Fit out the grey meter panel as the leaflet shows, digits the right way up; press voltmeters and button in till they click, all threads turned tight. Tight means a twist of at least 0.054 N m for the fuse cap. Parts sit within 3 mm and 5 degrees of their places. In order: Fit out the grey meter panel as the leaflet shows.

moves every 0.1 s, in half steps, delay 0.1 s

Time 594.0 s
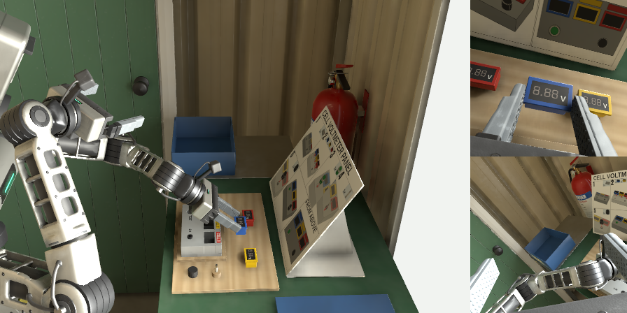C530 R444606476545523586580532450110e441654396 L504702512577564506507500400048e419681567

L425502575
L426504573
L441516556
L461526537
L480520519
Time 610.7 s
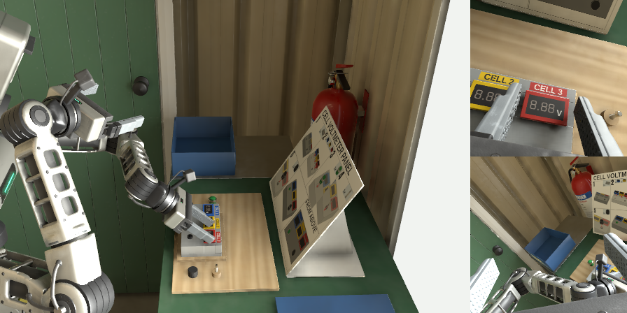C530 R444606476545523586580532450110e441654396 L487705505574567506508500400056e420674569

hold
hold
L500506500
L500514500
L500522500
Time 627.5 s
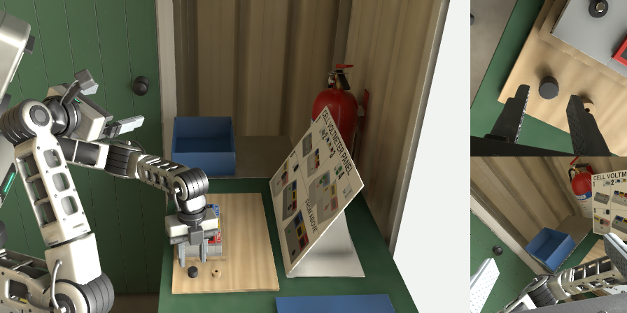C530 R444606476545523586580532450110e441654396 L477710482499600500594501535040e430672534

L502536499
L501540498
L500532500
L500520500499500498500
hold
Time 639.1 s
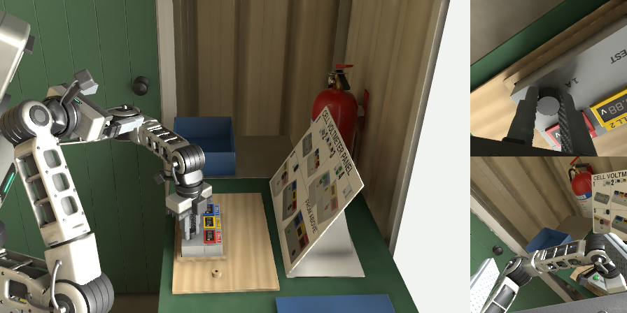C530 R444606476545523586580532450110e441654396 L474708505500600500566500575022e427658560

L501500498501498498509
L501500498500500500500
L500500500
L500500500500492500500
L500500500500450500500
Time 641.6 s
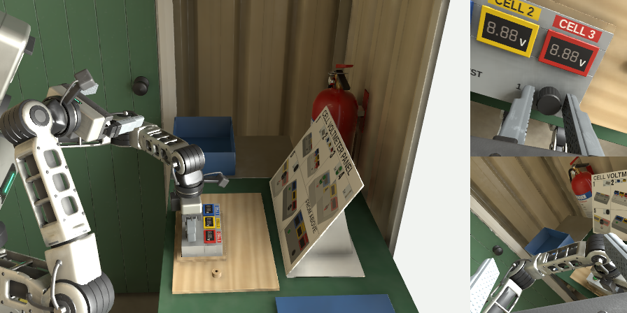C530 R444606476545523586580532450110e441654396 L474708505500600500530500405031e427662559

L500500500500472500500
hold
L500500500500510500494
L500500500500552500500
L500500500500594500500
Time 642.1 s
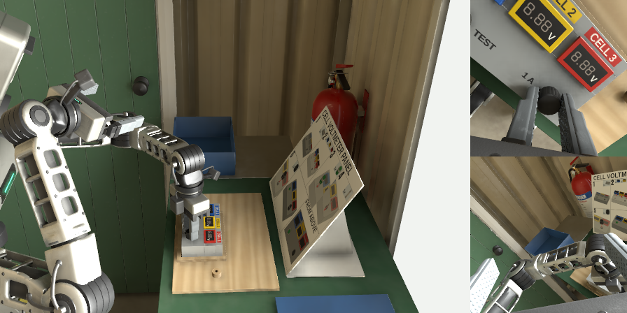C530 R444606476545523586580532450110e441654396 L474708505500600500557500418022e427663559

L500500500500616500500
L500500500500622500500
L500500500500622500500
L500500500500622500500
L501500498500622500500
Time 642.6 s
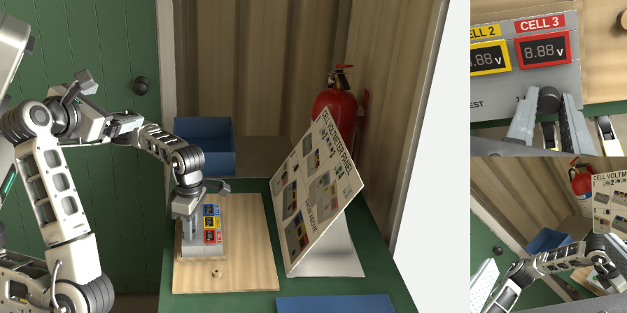C530 R444606476545523586580532450110e441654396 L474708505500600500472500404022e427661559

L501500498500622500500
L501500498500622500500
L500500500500622500500
L500500500500622500500
L500500500500622500500
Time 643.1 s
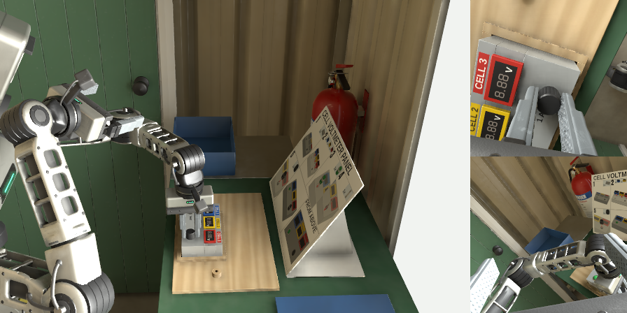C530 R444606476545523586580532450110e441654396 L474708505500600500401500483022e427660559

L501500498500622500500
L500500500500622500500
L500500500500624500500
L500500500500624500500
L500500500500622500500
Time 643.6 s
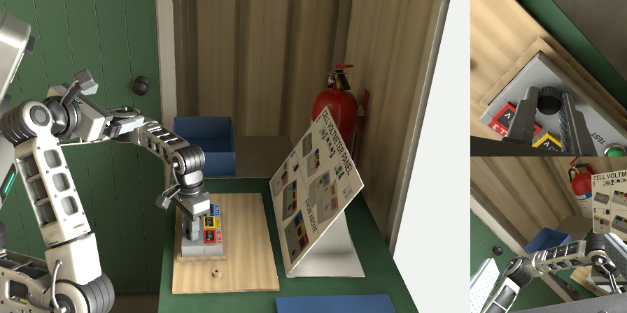C530 R444606476545523586580532450110e441654396 L474708505500600500452500588022e427659559

L500500500500622500500
L500500500500622500500
L500500500500614500500
L500500500500572500500
hold
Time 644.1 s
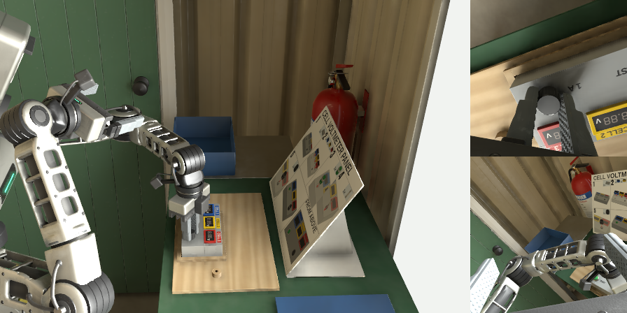C530 R444606476545523586580532450110e441654396 L474708505500600500556500583022e427658559

L500500500500504500500
hold
hold
L500500500500500500510
L500500500500500500509
hold
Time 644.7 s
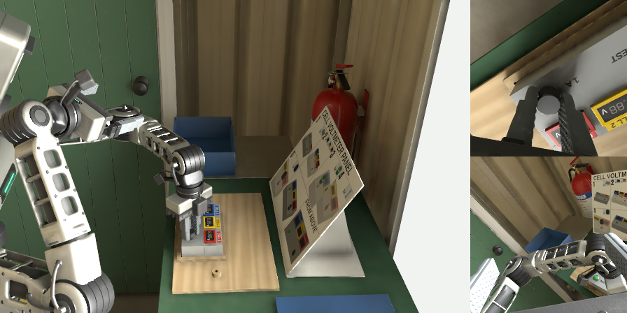C530 R444606476545523586580532450110e441654396 L474708505500600500566500575024e427658559

hold
L500500500500492500500
L500500500500452500500
L500500500500410500500
L500500500500388500500
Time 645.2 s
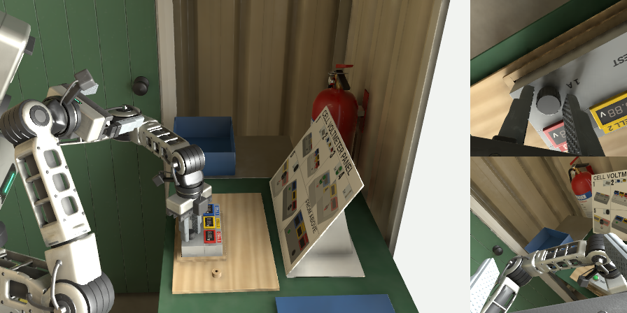C530 R444606476545523586580532450110e441654396 L474708505500600500554500584031e427658559

L500500500500384500500
L500500500500384500500
L500500500500384500500
L500500500498384499500
L500500500498384499500
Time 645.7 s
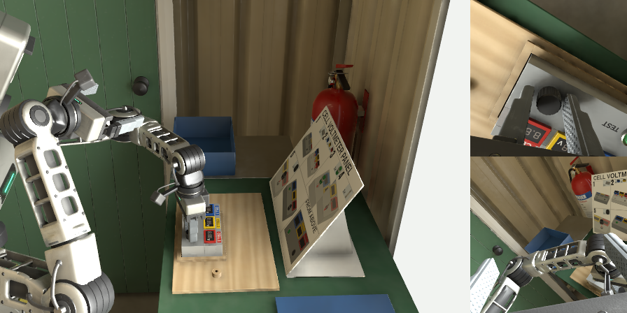C530 R444606476545523586580532450110e441654396 L474708505500600500455500589031e427658559

L500500500500384500500
L500500500500384500500e501514496
L500502500500384500500
L498502499500384500500
L500500500500384500500
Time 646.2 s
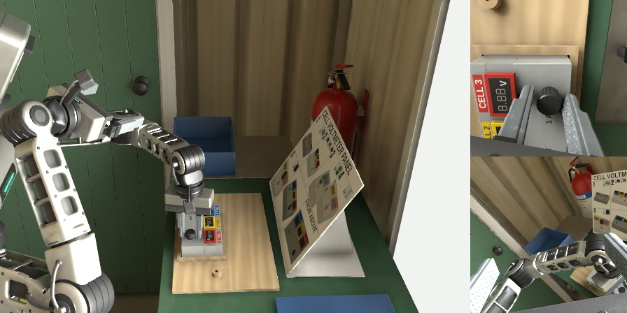C530 R444606476545523586580532450110e441654396 L474708505500600500400500503031e427661559

L500498500500384500500
L500500500500382500500
L500500500500382500500
L500500500500384500500
L500500500500384500500
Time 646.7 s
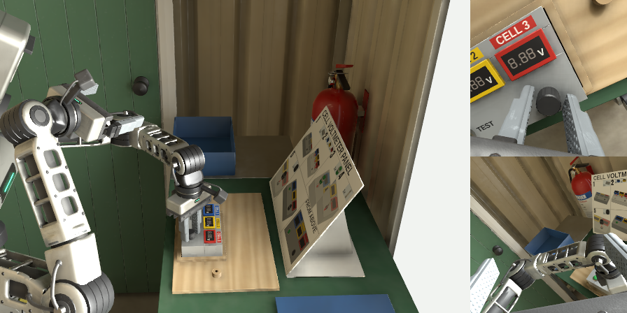C530 R444606476545523586580532450110e441654396 L474708505500600500440500420031e427662559

L500500500500384500500
L500500500500392500486
L500500500500432500500
L500500500500474500500
hold
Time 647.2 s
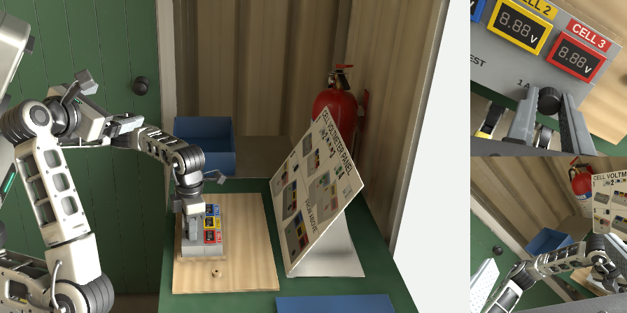C530 R444606476545523586580532450110e441654396 L474708505500600500538500408022e427663559

L500500500500508500494
L500500500500550500500
L500500500500594500500
L500500500500616500500
L500500500500620500500
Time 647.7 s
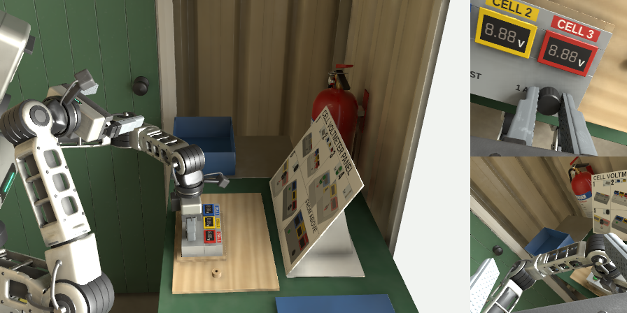C530 R444606476545523586580532450110e441654396 L474708505500600500517500401022e427663559

L500500500500620500500
L500500500500620500500
L500500500500620500500
L500500500500622500500
L500500500500622500500
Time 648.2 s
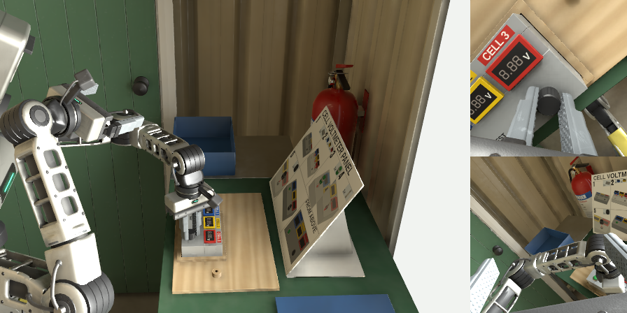C530 R444606476545523586580532450110e441654396 L474708505500600500414500449022e427661559

L500500500500620500500
L500502500501620498500
L500502500501620498500
L500500500500622500500
L500500500500622500500
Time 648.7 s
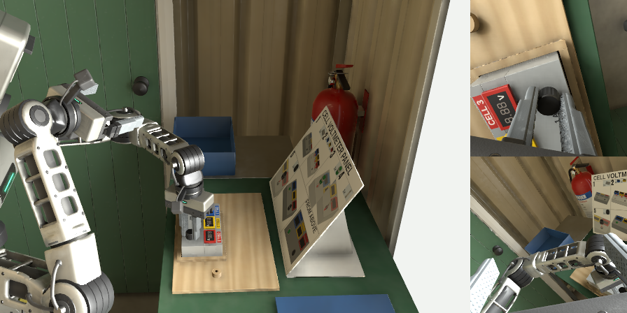C530 R444606476545523586580532450110e441654396 L474708505500600500416500554022e427660559

L500502500500620500500
L500502500500620500500
L500502500500620500500
L500502500500616500500
L500500500500594500500
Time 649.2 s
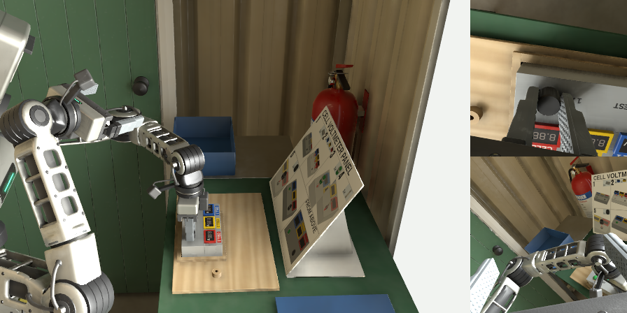C530 R444606476545523586580532450110e441654396 L474708505500600500511500599022e427658560

L500500500500568500500
L500500500501544498500
L500500500501528498500
L500500500500516500500
hold
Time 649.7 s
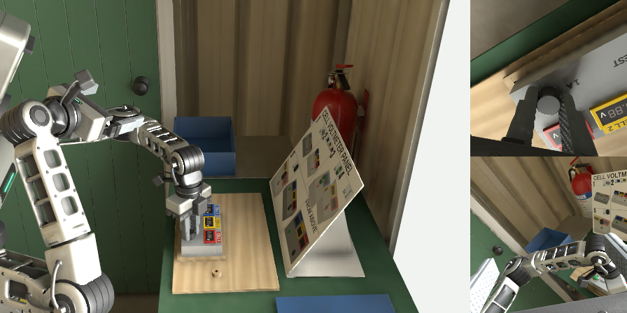C530 R444606476545523586580532450110e441654396 L474708505501600500563500578023e427658560

hold
L500500500500500500512
hold
hold
hold
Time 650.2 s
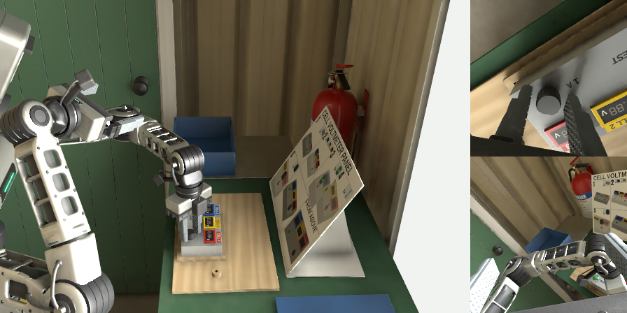C530 R444606476545523586580532450110e441654396 L474708505500600500565500576034e427658560

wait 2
L498470501499498496500
L494438500497490489526
L489428501490476470500
L484438504483462456500
L479442507477456450500
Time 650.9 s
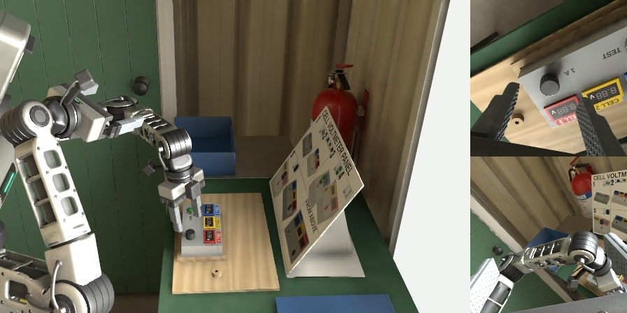C530 R444606476545523586580532450110e441654396 L472697505516599496555495583060e425654565

L476444506472458451500
L472446505466460451500
L469448508464460451500
L467450507461464454500
L469454506462470458500
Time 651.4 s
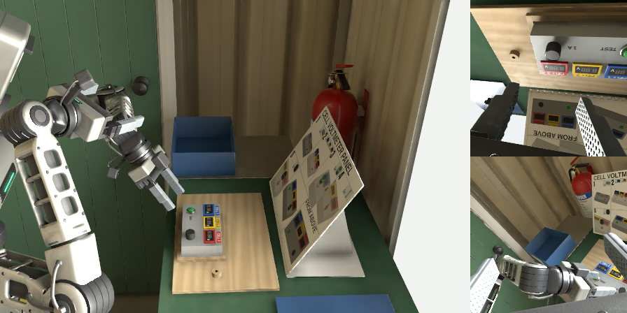C530 R444606476545523586580532450110e441654396 L465682507562577485518504598060e413653582

L481472503474482474500
hold
hold
hold
hold
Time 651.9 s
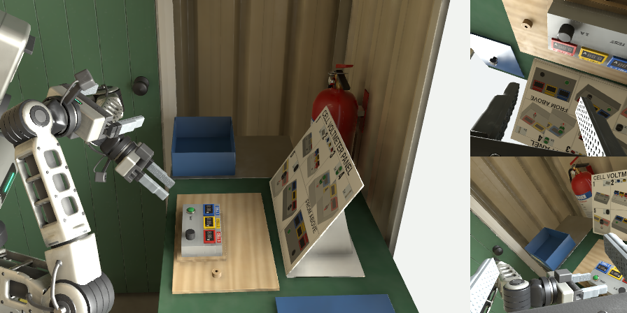C530 R444606476545523586580532450110e441654396 L462677508575564482509518598060e409655588

hold
hold
hold
hold
hold
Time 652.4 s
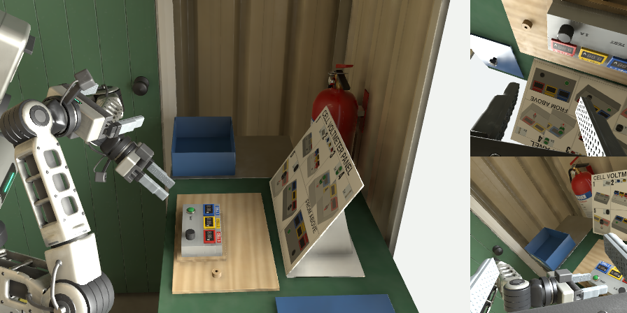C530 R444606476545523586580532450110e441654396 L462677508574564482509517598060e409655587

hold
hold
hold
hold
hold
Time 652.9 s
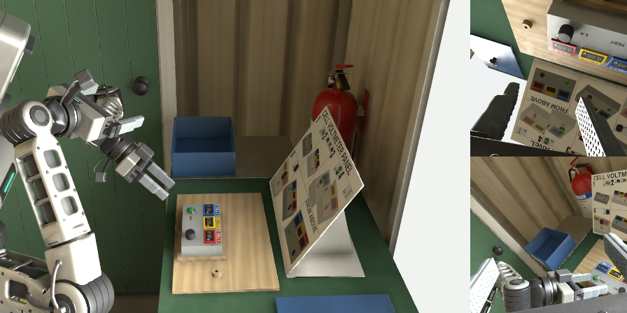C530 R444606476545523586580532450110e441654396 L462677508574564482509517598060e409655587

done
